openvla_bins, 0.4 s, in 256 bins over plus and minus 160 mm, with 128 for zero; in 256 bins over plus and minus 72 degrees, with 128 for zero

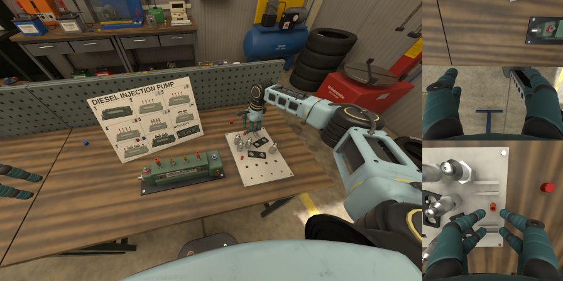R 200 -65 730, -1 62 78, -21 -77 60, 23, tips 18 -19 131, 19 20 131, -19 19 131, -19 -19 131. L -445 106 285, 0 62 78, 98 -17 14, 112, tips 19 66 131, 19 -66 131, -19 -66 131, -19 66 131. Base. Head -13 52. Camera 595, 0 -62 -78

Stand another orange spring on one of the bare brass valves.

127 137 141 128 128 128 52 128 128 128 128 128 128 128 128 128 128 128 128 128 128 128 128 128 128 255 128 128 128 128 128 128 128 128 128 128 128 128 128 128 128 128 128
